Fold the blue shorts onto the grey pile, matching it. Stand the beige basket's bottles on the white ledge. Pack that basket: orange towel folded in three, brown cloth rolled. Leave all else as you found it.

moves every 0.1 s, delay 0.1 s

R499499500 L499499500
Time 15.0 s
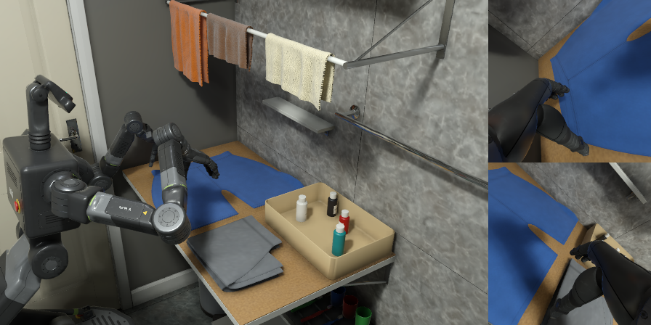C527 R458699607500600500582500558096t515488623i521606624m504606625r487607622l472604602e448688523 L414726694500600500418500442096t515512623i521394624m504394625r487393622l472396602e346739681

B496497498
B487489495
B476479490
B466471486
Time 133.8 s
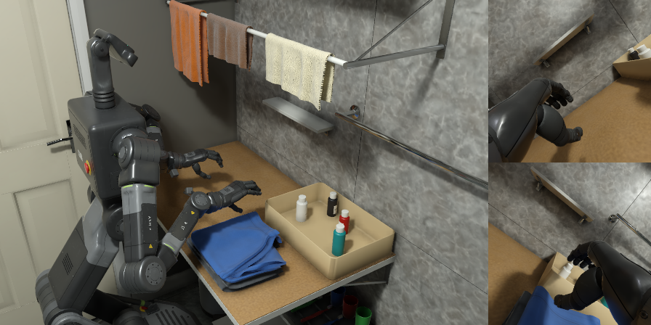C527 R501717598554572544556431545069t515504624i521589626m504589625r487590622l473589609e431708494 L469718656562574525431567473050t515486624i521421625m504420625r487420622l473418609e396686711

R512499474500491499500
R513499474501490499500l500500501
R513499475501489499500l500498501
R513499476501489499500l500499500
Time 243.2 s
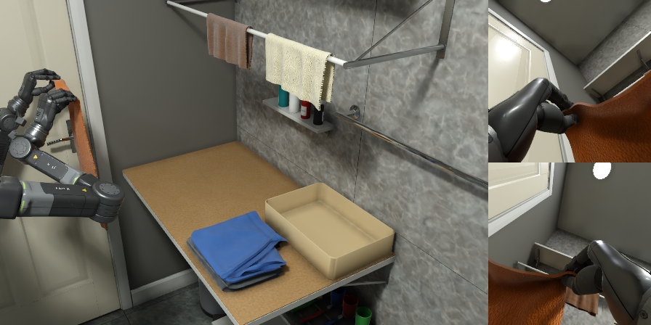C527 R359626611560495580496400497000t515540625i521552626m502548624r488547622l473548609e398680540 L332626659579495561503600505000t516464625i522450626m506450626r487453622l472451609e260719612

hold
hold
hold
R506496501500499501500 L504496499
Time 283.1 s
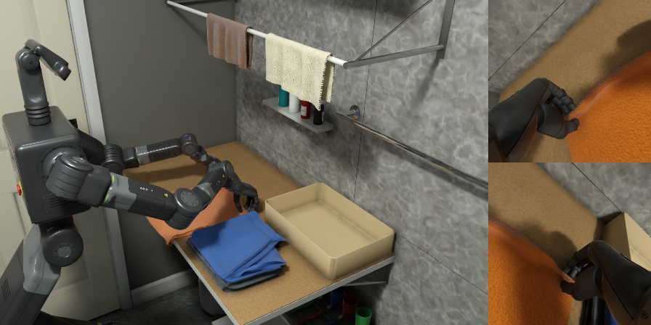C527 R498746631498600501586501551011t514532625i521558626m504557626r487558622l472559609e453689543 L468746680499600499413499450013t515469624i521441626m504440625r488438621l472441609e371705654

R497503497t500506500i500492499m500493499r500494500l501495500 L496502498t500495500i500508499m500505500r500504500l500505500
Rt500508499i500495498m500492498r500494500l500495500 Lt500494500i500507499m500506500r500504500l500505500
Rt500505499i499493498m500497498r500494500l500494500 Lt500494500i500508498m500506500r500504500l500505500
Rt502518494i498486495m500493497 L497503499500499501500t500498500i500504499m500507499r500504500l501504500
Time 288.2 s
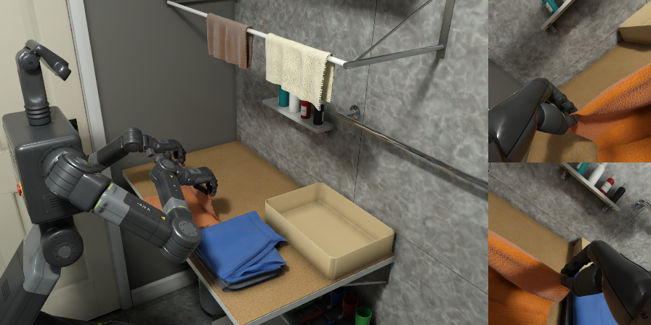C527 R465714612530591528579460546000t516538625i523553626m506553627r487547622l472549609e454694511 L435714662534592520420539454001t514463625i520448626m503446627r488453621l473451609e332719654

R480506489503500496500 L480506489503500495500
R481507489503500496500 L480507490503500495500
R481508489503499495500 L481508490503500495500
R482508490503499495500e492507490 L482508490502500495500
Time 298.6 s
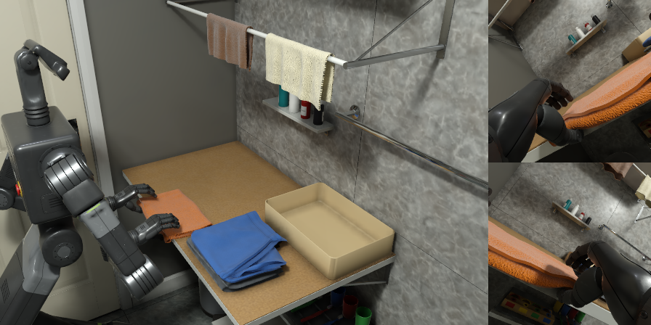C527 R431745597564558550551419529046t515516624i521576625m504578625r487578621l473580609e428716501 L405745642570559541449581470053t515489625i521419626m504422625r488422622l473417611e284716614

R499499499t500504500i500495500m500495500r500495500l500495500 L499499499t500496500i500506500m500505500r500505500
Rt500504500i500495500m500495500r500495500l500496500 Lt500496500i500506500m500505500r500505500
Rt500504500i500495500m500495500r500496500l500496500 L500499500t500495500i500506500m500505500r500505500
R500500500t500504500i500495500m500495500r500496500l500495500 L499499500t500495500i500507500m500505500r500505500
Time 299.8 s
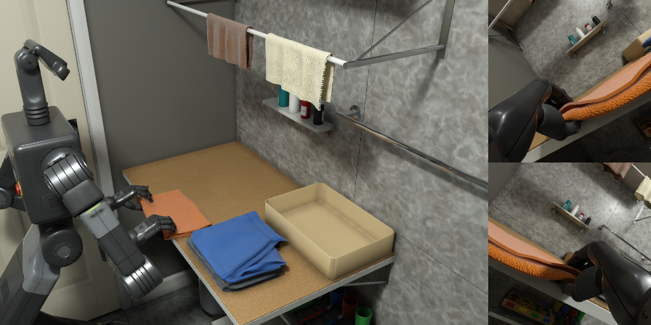C527 R430745596565558550551419529015t515530625i521559626m504560626r488562621l472563609e428716501 L404745641570559541449581470018t515474625i521441626m504440626r488440622l472410609e283715614

Rt500506500i500494500m500494500r500496500l500494500 Lm500505500r500505500
Rt500507499i500493499m500494499r500496500l500494500 Lt501494499i499509498m500506499r500505500
Rt500504499i500492499m500493499r500495500l501494500 Lt501492499i499509497m500506499r500506500
Ri499491498m500492499r500495500l501494500 Lt501496499m500506499r500506500
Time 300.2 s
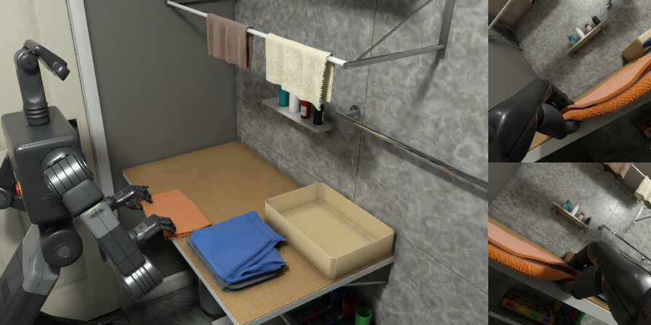C527 R430745596565558550551419529010t515530626i522555627m504556627r487557621l472555609e428716501 L404745641570559541449581470012t514473625i521446627m504445626r488446622l472410609e283715614

Ri499496499r500495500l501495500 Li500504498m500506499r500506499
Rt500507498r500495500 Li500503499m500507499r500505499
Rt501522494i499490496m500494496r500494500 Lt502487497i499506498m500503498
Rt503534488i498484493m501491494r500495500 Lt503474492i498513495m500505496l500501500
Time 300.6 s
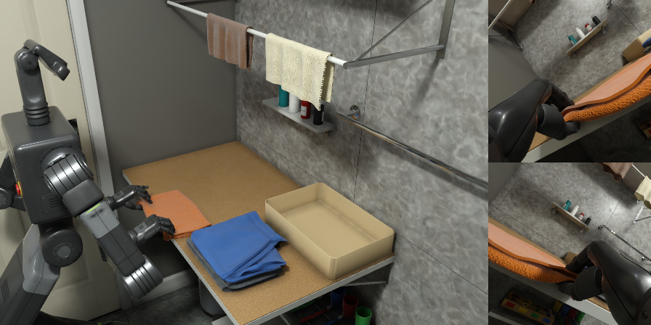C527 R430745596565558550550419529010t515527626i521551626m504552627r487552622l473550610e428716501 L404745641570559541449581470012t514475625i522447626m504449627r487451622l472410609e283715614

Rt504543482i498480491m501489493 Lt505463485i497520491m501508494
Lt506462484i498521490m501510494l500502501
Rm500488494 L500500500500500500500r501506497l500503501
Rt504541482i497480491
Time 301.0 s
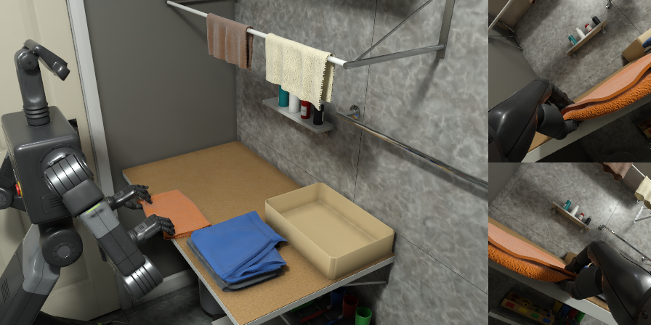C527 R430745596565558550550419529006t515531626i521550626m504553626r487550623l473549609e428716501 L404745641570559541449581470007t513470624i521448626m504448626r487450623l472412609e283715614

Ll501501500
Rm502487493 Li498521490
Ri498479490
R502496500500500501500 L502496501
R504488502499500502500 L504488502499500502500l500501500
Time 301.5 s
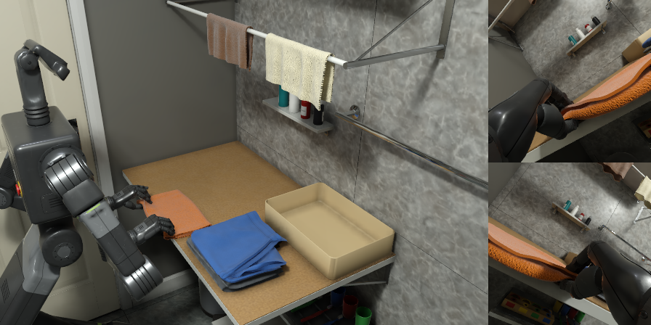C527 R430745596564558550550419529006t515531626i521551626m504553627r487550623l473549609e428716501 L404745641570559541449581471007t513470624i522448626m503448626r487451622l473413610e283715614

R506480504498500503500 L506480503498500504500m501511495
R508477504498500504500 L507476504497500504500e505501468
R509476504498500504500 L508476505498500504500l500501500e507503475
R509477505498500504500 L509476506498500503500t506464484i497521490e508504493
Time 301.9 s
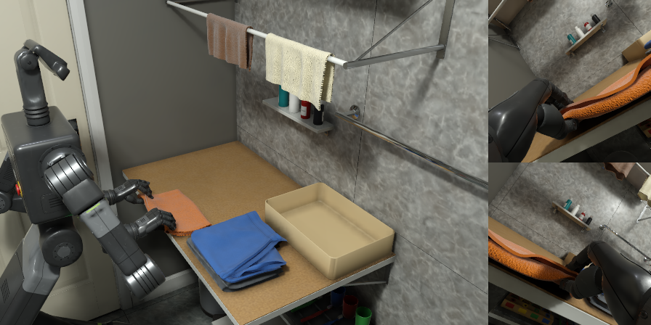C527 R432738597562562548554422531005t515532626i522551626m504553627r487549623l473549609e430715500 L406739642567563539446578468007t513470624i522448626m503448626r487452622l473414610e284715605

R511476506498500504500 L512474506498499503500
R512476507497500504500e513491504 L513475506498500504500
R515476507497500504500e514491505 L514477506498500505500i498522490
R516475507497500504500e514491505 L515477507497500505500
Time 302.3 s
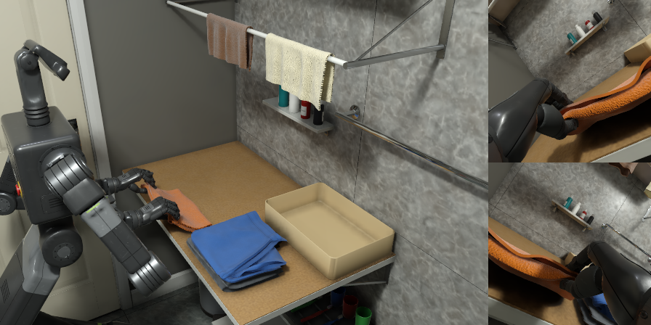C527 R437728600558567546558426534005t515532626i522551626m504553627r487549622l473549609e436711501 L411727644564568537442574466007t513470624i521448626m502449626r487452622l473415610e289719615

R517475506498500505500e513491505 L517476507497500505500t506463484i498522490
R517474506498500505500e514489507 L518474506497500505500m503511495
R518474507497500505500 L518474506497500505500i498522490
R519474507497500504500 L518474507497501504500
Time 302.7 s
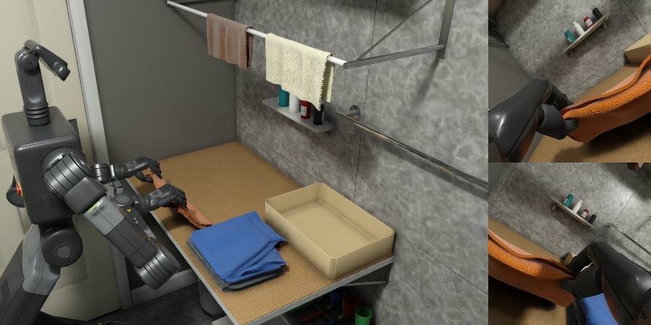C527 R443719602554572544563431536005t515531626i522551626m504552626r487549622l473549609e440708503 L417719647559573535437569463006t513470625i521448626m503449626r487452622l473415610e297722627

R519473507498500504500 L519473507498501503500m499511494
R519472507498500503500 L519472507498500503500
R520472507498500503500e516484510 L520472507497500503500t506461483
R520474506498500504500e516483510 L520473507497500503500i497521490
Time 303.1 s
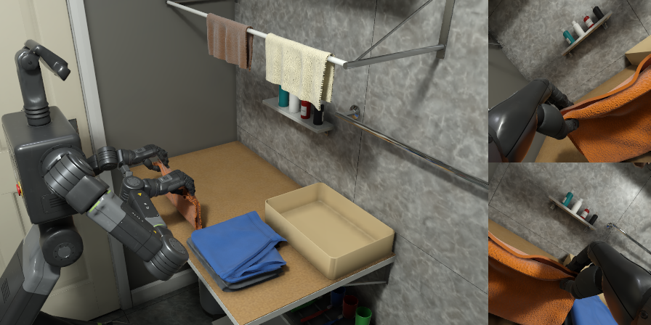C527 R450708605550576541566436539005t515531626i522551626m504552626r487548622l473549609e446703506 L424708650556577532434564461006t513471625i522450626m503450626r487452622l473415610e312724637

R521475506498500504500e515483508 L520475507498500503500
R521477506498500503500e513484507 L521477507498500504500
R521478506498500503500 L521478506498501503500
R521480506 L521480505498500502500
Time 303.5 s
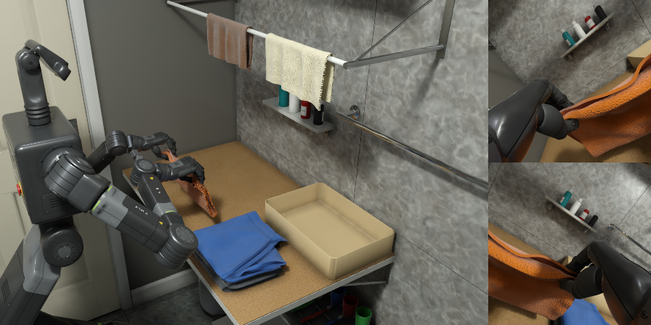C527 R459698608546580539569441541005t515531626i521551626m504552626r487548622l473549609e452696510 L432698652552580529431559459006t513471625i521450626m502450626r487453621l473415610e331723643

R522482505499500502500 L520483505498500502500
R522485504 L521484505
R522485504500499502500 L521485504499500501500
R522486504 L521486503499499501500
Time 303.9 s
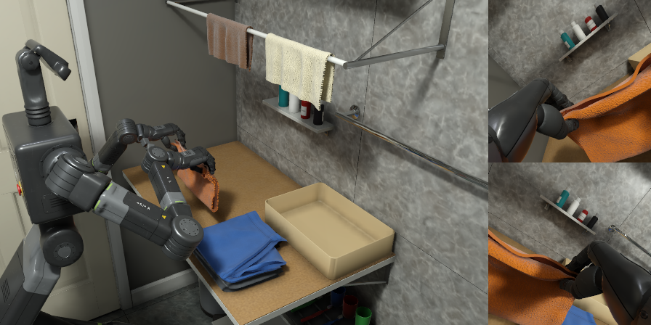C527 R468691610543582537571444542005t515531626i521551626m504552626r487548622l473549609e456691511 L441691655549583527429556458006t513471625i521450626m502450626r487453621l473415610e346720646

R522487504499500501500e508486499 L520488503499499501500e526489504
R521489503499500501500t504541481 L520489503e522487508
R521490503499499501500 L520489504498500500500e520486510
R521491503499499501500 L520490503498500501500e520486510
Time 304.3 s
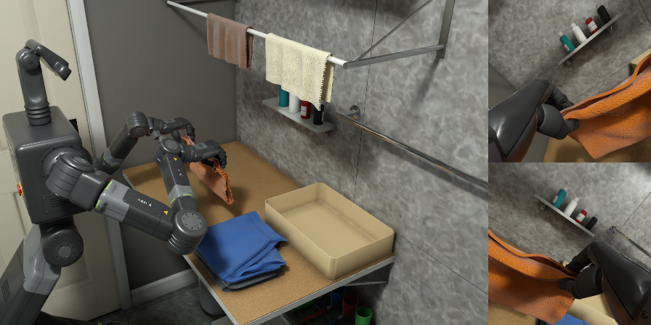C527 R477686612541583537572445543005t515531626i521551626m504552626r487548622l473549609e459685511 L450686656548584526428554457006t513471625i521450626m502450625r487453621l473415610e357716648

R517492503 L516492502e515487509
R508495501500500501500 Le507493506
L501498500
hold
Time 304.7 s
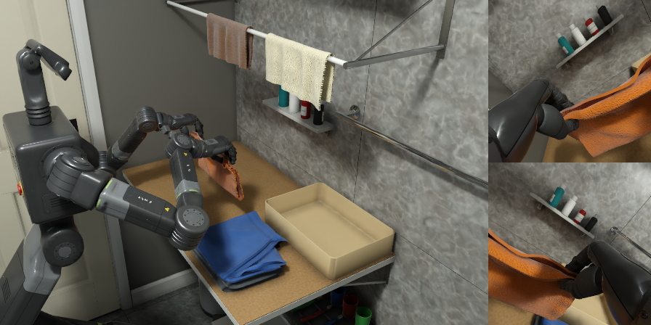C527 R484684613540584536572447544005t515531626i521551626m504552626r487548622l473549609e461682511 L457684657547585525427553456006t513471625i521450626m502450625r487453621l473415610e363711652

L498498500
hold
hold
hold
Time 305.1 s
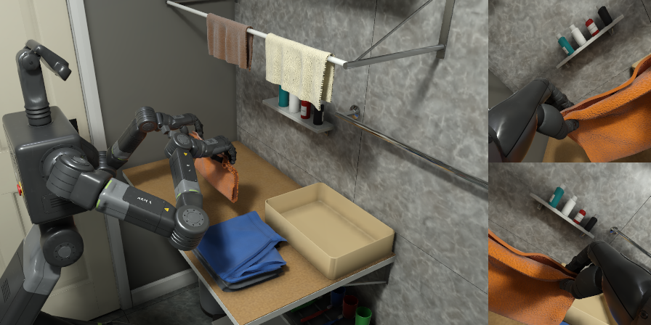C527 R484683613540584537572447544005t515531626i521551626m504552626r487548622l473549609e461682510 L457683657547585525427553456006t513471625i521450626m502450625r487453621l473415610e363711652

R497499500 L497499500
hold
hold
hold
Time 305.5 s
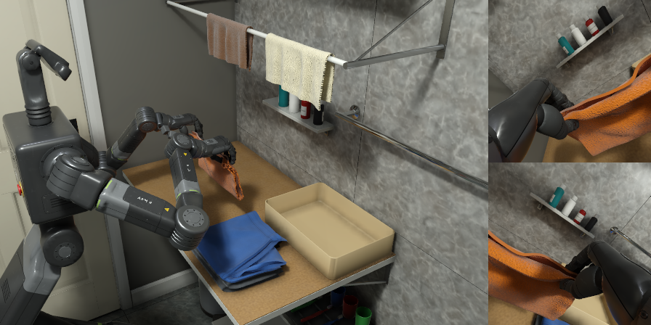C527 R484684613540584537572447544005t515531626i521551626m504552626r487548622l473549609e461683511 L457684657547585525427553456006t513471625i521450626m502450625r487453621l473415610e363711652

hold
hold
hold
hold
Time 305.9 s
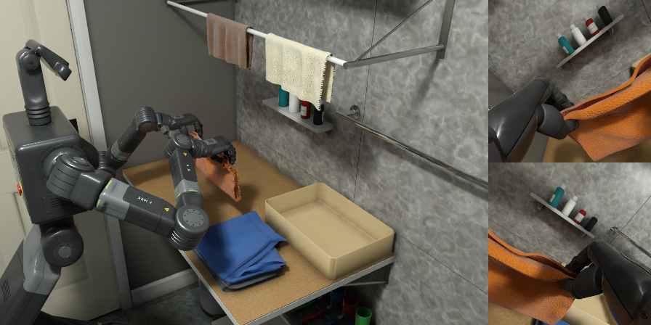C527 R484684613540584536572447544005t515531626i521551626m504552626r487548622l473549609e461683511 L457684657547585525427553456006t513471625i521450626m502450625r487453621l473415610e363711652

hold
hold
hold
hold
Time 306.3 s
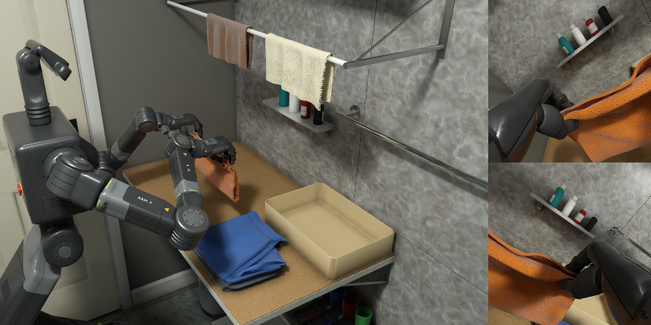C527 R484684613540584536572447544005t515531626i521551626m504552626r487548622l473549609e461683511 L457684657547585525427553456006t513471625i521450626m502450625r487453621l473415610e363711652

hold
hold
hold
hold
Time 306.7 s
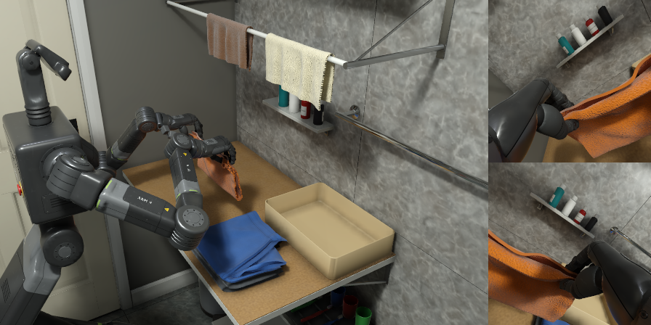C527 R484684613540584536572447544005t515531626i521551626m504552626r487548622l473549609e461683511 L457684657547585525427553456006t513471625i521450626m502450625r487453621l473415610e363711652

hold
hold
hold
hold
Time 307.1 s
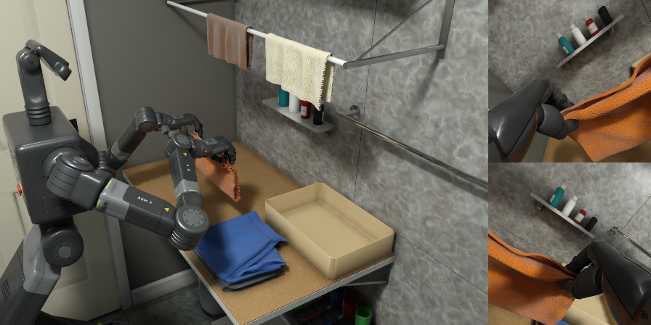C527 R484684613540584536572447544005t515531626i521551626m504552626r487548622l473549609e461683511 L457684657547585525427553456006t513471625i521450626m502450625r487453621l473415610e363711652

hold
hold
hold
hold
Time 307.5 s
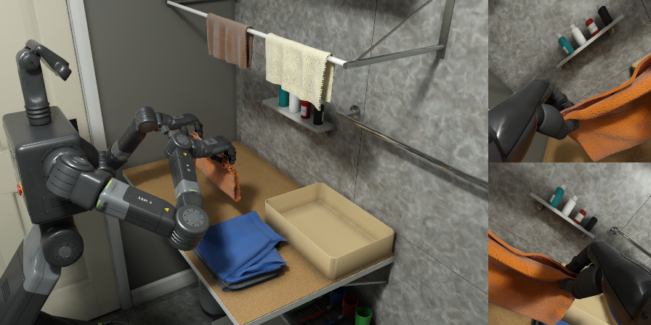C527 R484684613540584536572447544005t515531626i521551626m504552626r487548622l473549609e461683511 L457684657547585525427553456006t513471625i521450626m502450625r487453621l473415610e363711652

hold
hold
hold
hold
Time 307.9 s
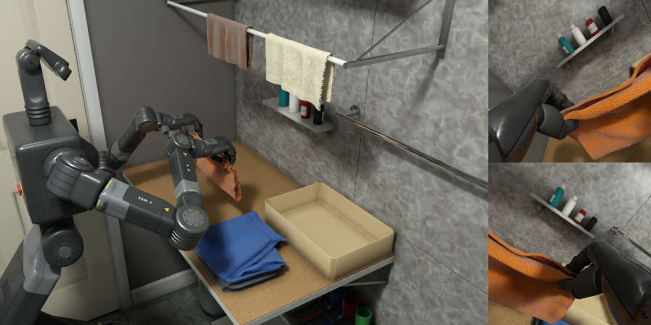C527 R484684613540584536572447544005t515531626i521551626m504552626r487548622l473549609e461683511 L457684657547585525427553456006t513471625i521450626m502450625r487453621l473415610e363711652

hold
hold
hold
B501499500
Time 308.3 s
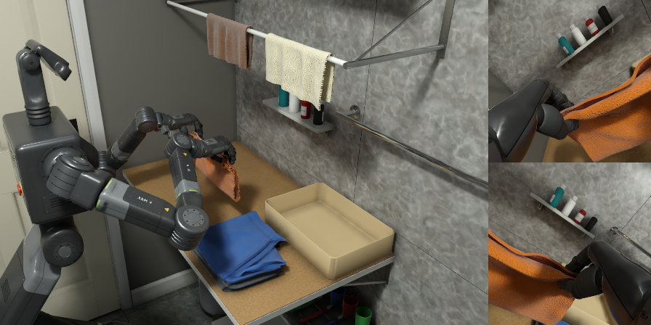C527 R484684613540584536572447544005t515531626i521551626m504552626r487548622l473549609e461683511 L457684657547585525427553456006t513471625i521450626m502450625r487453621l473415610e363711652

B503494500
B507485500
B511476499
B515467499
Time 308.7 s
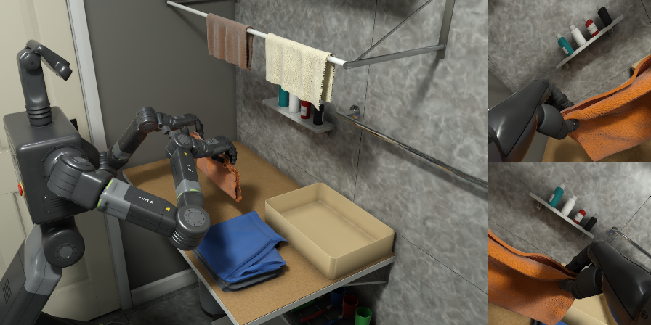C527 R485683612540584536572447544005t515531626i521551626m504552626r487548622l473549609e463683509 L458683656547585525428553456006t513471625i521450626m502450625r487453621l473415610e365711650

B520459499
B523453499
B525448499
B527443499
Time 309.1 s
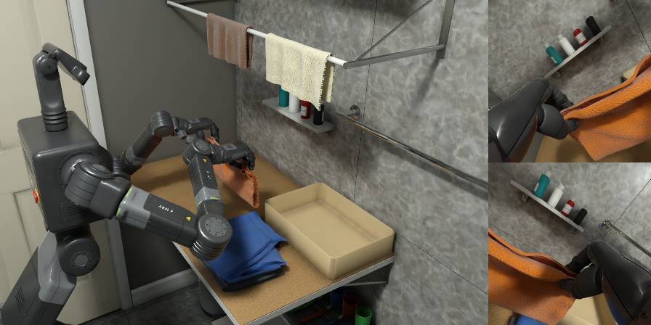C527 R502683600540584536573447544005t515531626i521551626m504552626r487548622l473549609e479682498 L475683644547585525427553456006t513471625i521450626m502450625r487453621l473415610e382711640

B528440499
B528440499
B529439499
B528441499
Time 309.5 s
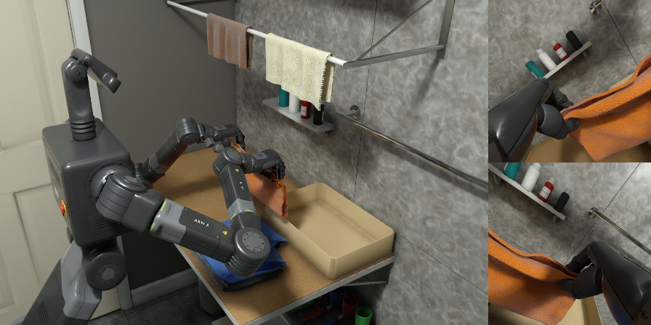C527 R529684582540584536573447544005t515531626i521551626m504552626r487548622l473549609e508683478 L502684626547585525427553457006t513471625i521450626m502450625r487453621l473415610e412711620

B527444499
R498498500 B524449499
B521455499
B518462499
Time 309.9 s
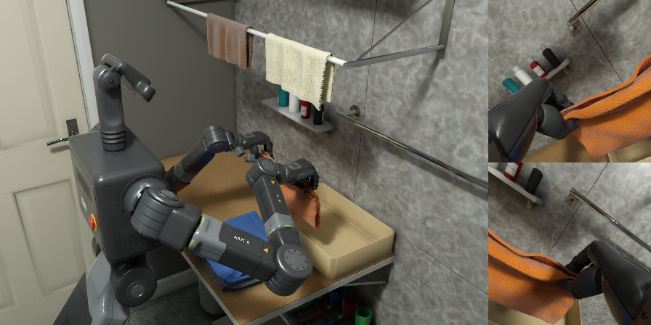C527 R550684568540584536573447543005t515531626i521551626m504552626r487548622l473549609e525682466 L523684613547585525427553457006t513471625i521450626m502450625r487453621l473415610e428711609

B514470499
B510479499
B506487500
hold
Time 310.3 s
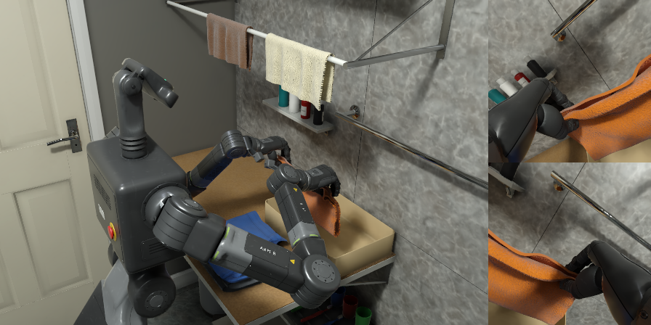C527 R563684559540584536573447543005t515531626i521551626m504552626r487548622l473549609e538682457 L536684603547585524427553457006t513471625i521450626m502450625r487453621l473415610e442711600

hold
hold
hold
hold
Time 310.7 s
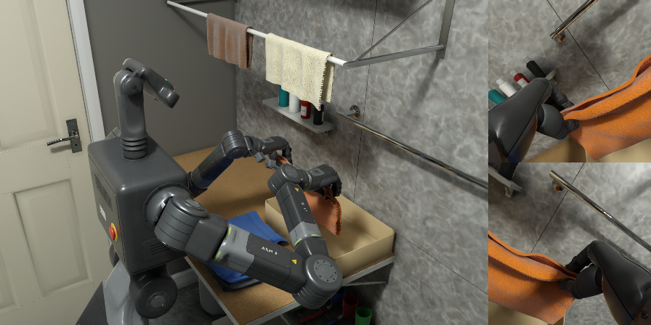C527 R562683559540584536573447543005t515531626i521551626m504552626r487548622l473549609e538682457 L535684604547585524427553457006t513471625i521450626m502450625r487453621l473415610e442711600

hold
hold
hold
hold
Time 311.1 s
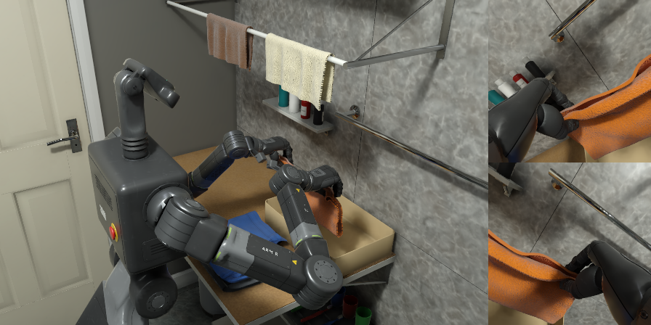C527 R563684559540584536573447543005t515531626i521551626m504552626r487548622l473549609e538682457 L536684603547585524427553457006t513471625i521450626m502450625r487453621l473415610e442711600

R499499500
hold
hold
hold
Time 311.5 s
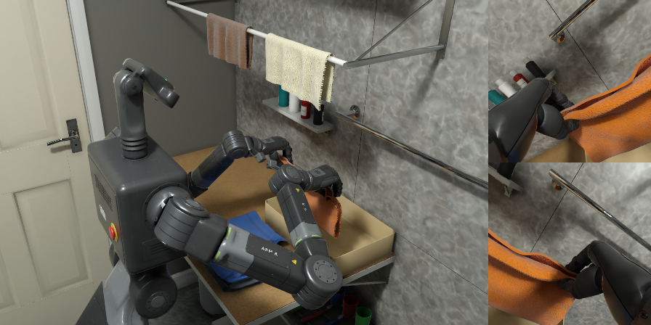C527 R563684559540584536573447543005t515531626i521551626m504552626r487548622l473549609e538682457 L536684603547585524427553457006t513471625i521450626m502450625r487453621l473415610e442711600

L499499500
hold
hold
hold
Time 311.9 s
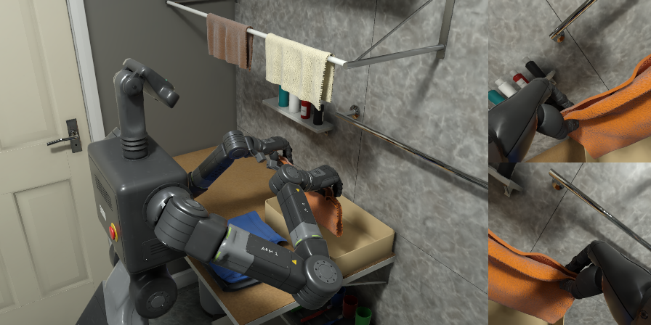C527 R563684559540584536573447543005t515531626i521551626m504552626r487548622l473549609e538682457 L536684604547585524427553457006t513471625i521450626m502450625r487453621l473415610e442711600

hold
hold
hold
hold
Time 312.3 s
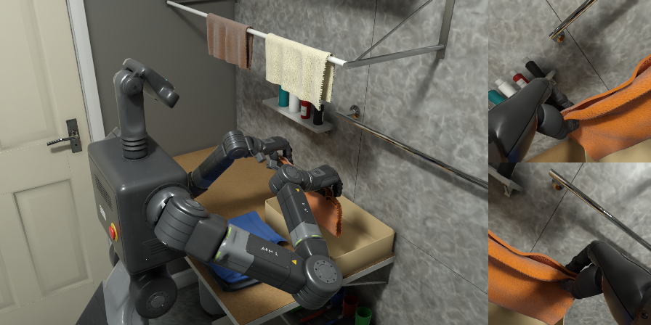C527 R563684559540584536573447543005t515531626i521551626m504552626r487548622l473549609e538682457 L536684604547585524427553457006t513471625i521450626m502450625r487453621l473415610e442711600

R500499500 L500499500
R505499502 L505499502
R510499504500500499500 L511499505500500499500
R513499506501500499500 L514500506
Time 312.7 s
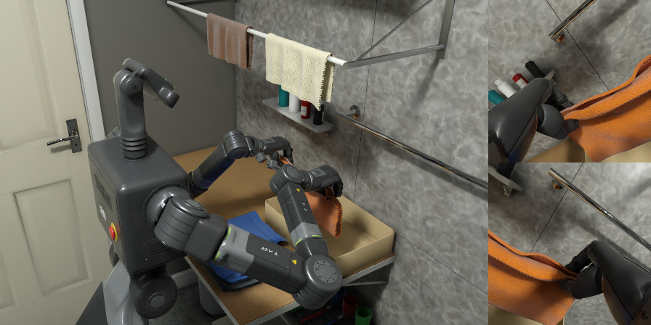C527 R564684559540584536573447543005t515531626i521551626m504552626r487548622l473549609e538682457 L537684604547585524427553457006t513471625i521450626m502450625r487453621l473415610e443711600

R514500506501500499500 L514501506501500499500
R514501506501500499500 L513500506501500498500
R513501506501500498500 L513500506
R512501506 L513501506501500498500
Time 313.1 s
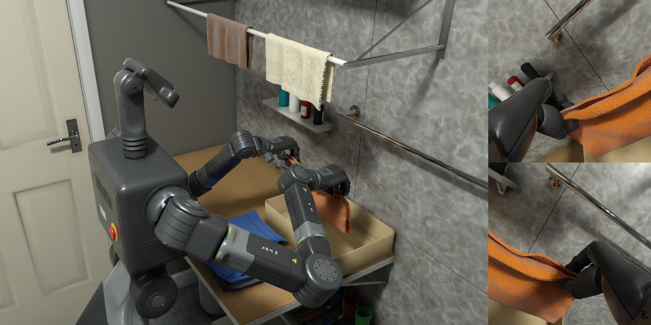C527 R570684562541583537572446543005t515531626i521551626m504552626r487548622l473549609e538682458 L543684607549584525428555458006t513471625i521450626m502450625r487453621l473415610e445709599

R512502506 L513502506e503494507
R513502506501501499500 L513503506e502493509
R513503506501501498500 L513503507500500499500e502491510
R513503506 L513503507500500498500e502494507
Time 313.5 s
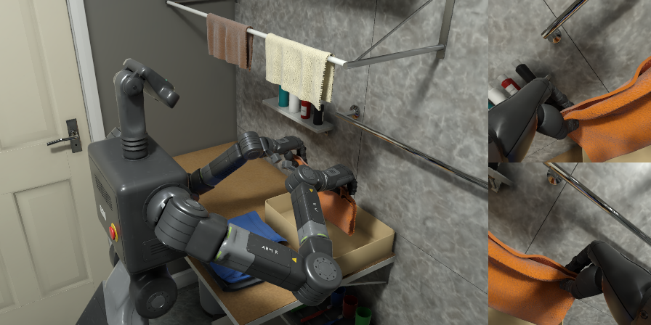C527 R576686565543582538571444541005t515531626i521551626m504552626r487548622l473549609e538683461 L550686610550583526429556458006t513471625i521450626m502450625r487453621l473415610e447706602

R513504506500500499500 L513503507501501498500
R513503507501500498500 L513503507
R512503507 L513504507501500498500
R512504507501500498500e500499506 L512505507
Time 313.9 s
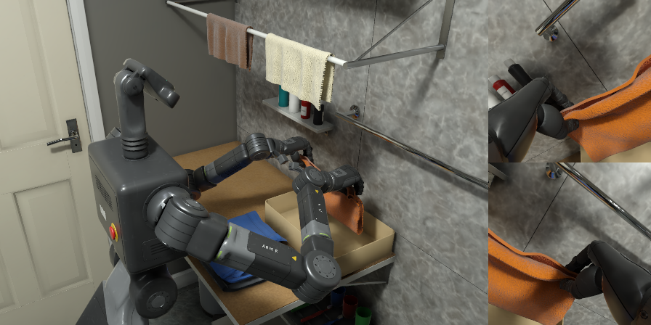C527 R582687568545581538570442541005t515531626i522551626m504552626r487548622l473549609e538683462 L556687612551582526429558459006t513471625i521450626m502450625r487453621l473415610e448705603

R512505507501500498500e500499506 L512505507501500498500
R513506508502500498500e499502507 L513505508501500497500
R513508508502500498500e498504507 L513507508502500497500
R513509507501500497500 L513508508502500497500e502497503
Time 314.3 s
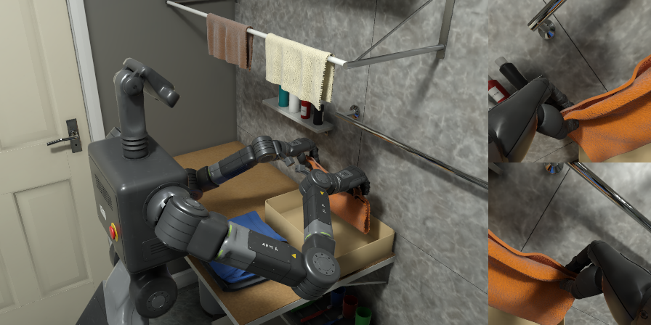C527 R588690572547579540569439540005t515531626i522551626m504552626r487548622l473549609e538684466 L562691616554580527431560460006t513471625i521450626m502450626r487453621l473415610e450704602

R512509507501500497500 L512509507501500497500e501494508
R512511508502500497500 L512511508501500497500e502495505
R512511507502500497500 L512511507501500497500e503498499
R511511506502500497500 L511512507502500497500
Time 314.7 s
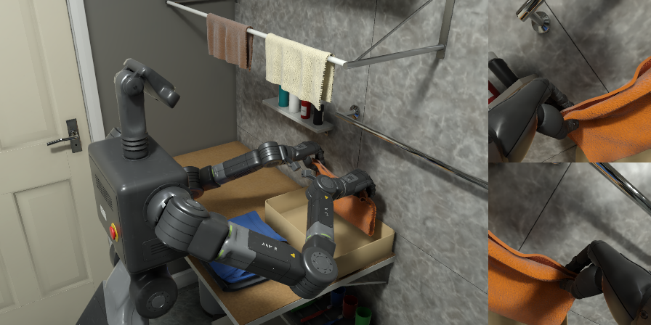C527 R593694575549577541567436539005t515531626i522551626m504552626r487548622l473549609e537685468 L567694619557577529433563461006t513471625i521450626m502450626r487453621l473415610e450702604

R510512506 L510512506502500497500
R510513506501500498500 L509513505501500497500
R508513505501500498500 L508513505
R504508503 L505508503
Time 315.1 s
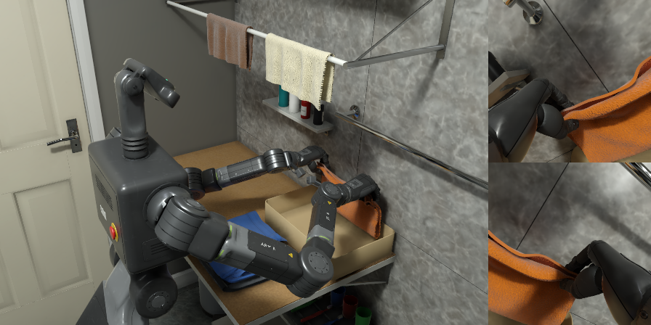C527 R599701578552574542564433538005t515532626i522552626m504552626r487548622l473549609e535689472 L573701622560574530436567463006t513471625i521450626m502450626r487453621l473415610e452703602

hold
L499498500
hold
hold
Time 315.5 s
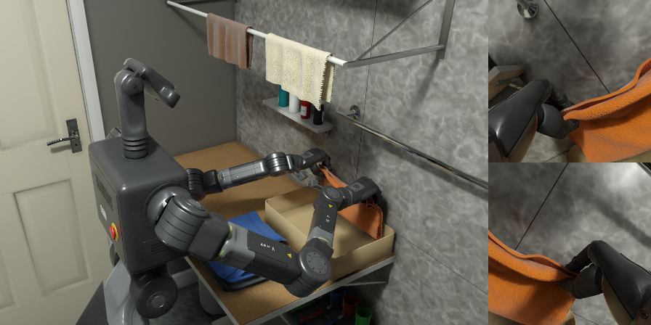C527 R600702578552574543564433538005t515532626i522552626m504552626r487548622l473549609e535689473 L574702623560574530436567463006t513471625i521450626m502450626r487453621l473415610e453703601

hold
L499499500501500499500
R500497499
hold
